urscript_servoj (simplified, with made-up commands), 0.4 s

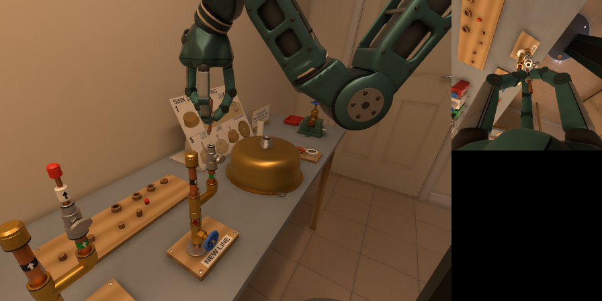R joints -32 18 124 -21 -105 -160, 432 174 331, 0 0 -100, -100 0 0, 7, tips 0 -9 151, 13 7 151, -11 6 151. Torso joints 839. Base. Camera 156 510 467, 51 -74 -44, -82 -57 1
servoj([-0.5539, 0.3155, 2.1586, -0.3584, -1.8322, -2.7948])
rq_move(243)
set_thumb([0.000, -0.009, 0.151])
set_index([0.013, 0.007, 0.151])
set_middle([-0.011, 0.006, 0.151])
set_torso([0.839])
set_base([0.000, 0.000, 0.0000])

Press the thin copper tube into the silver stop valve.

servoj([-0.5633, 0.3077, 2.1555, -0.3687, -1.8271, -2.7801])
rq_move(246)
set_thumb([0.000, 0.007, 0.142])
set_index([-0.011, -0.005, 0.135])
set_middle([0.013, -0.004, 0.136])
set_base([0.000, 0.000, 0.0002])
